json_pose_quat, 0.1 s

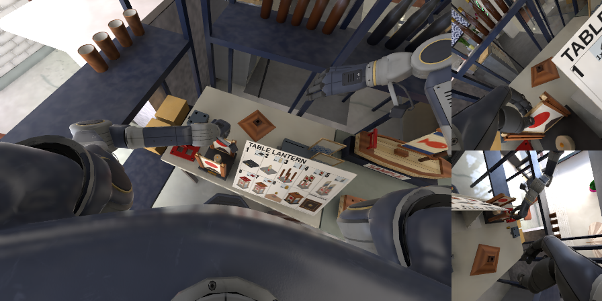R 503 -251 404, 47 11 -88, -22 97 0, 24, tips 15 27 124, 23 66 126, 7 66 125, -10 40 66, -22 39 59. L 406 67 191, 1 7 -100, -93 38 1, 2, tips 15 -38 126, 24 -56 125, 7 -54 125, -10 -42 57, -22 -41 52. Base. Head 8 67. Camera 92 7 805, 38 5 -92, 14 -99 0
{"right": {"position": [0.503, -0.251, 0.404], "rotation": [0.248, -0.108, 0.962, 0.030], "gripper": 0.024, "thumb": [0.015, 0.027, 0.124], "index": [0.023, 0.066, 0.126], "middle": [0.007, 0.066, 0.125], "ring": [-0.010, 0.040, 0.066], "little": [-0.022, 0.039, 0.059]}, "left": {"position": [0.406, 0.067, 0.191], "rotation": [0.025, -0.556, 0.830, 0.025], "gripper": 0.002, "thumb": [0.015, -0.038, 0.126], "index": [0.024, -0.056, 0.125], "middle": [0.007, -0.054, 0.125], "ring": [-0.010, -0.042, 0.057], "little": [-0.022, -0.041, 0.052]}, "base": [0.000, 0.000, 0.000], "head": [0.137, 1.171]}

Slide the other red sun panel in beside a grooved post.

{"right": {"position": [0.503, -0.274, 0.409], "rotation": [0.239, -0.002, 0.971, 0.005], "gripper": 0.025, "little": [-0.021, 0.040, 0.060]}, "left": {"gripper": 0.007, "thumb": [0.015, -0.035, 0.125], "index": [0.024, -0.060, 0.125], "middle": [0.007, -0.058, 0.125], "ring": [-0.011, -0.042, 0.057], "little": [-0.021, -0.041, 0.052]}}
